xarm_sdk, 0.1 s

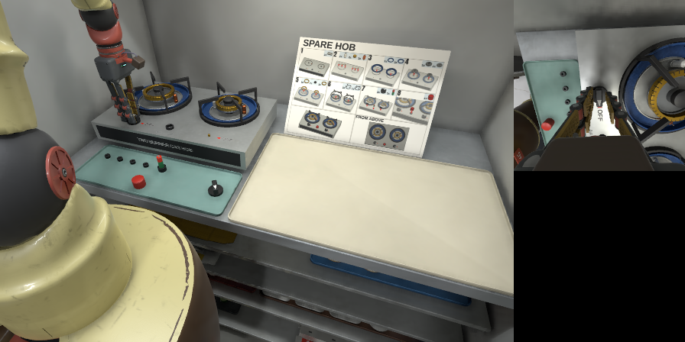R 583 256 915, 0 0 -100, 99 -11 0, 26. Base. Camera -120 -295 1381, 73 17 -66, 22 -98 -1
arm.set_servo_cartesian([582.7, 256.0, 915.1, -179.7, 0.0, 83.7])
arm.set_gripper_position(167)
base.move(0.0, 0.0, 0.0)

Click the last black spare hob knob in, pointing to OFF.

arm.set_servo_cartesian([582.3, 255.6, 921.1, -179.8, -0.1, 83.7])
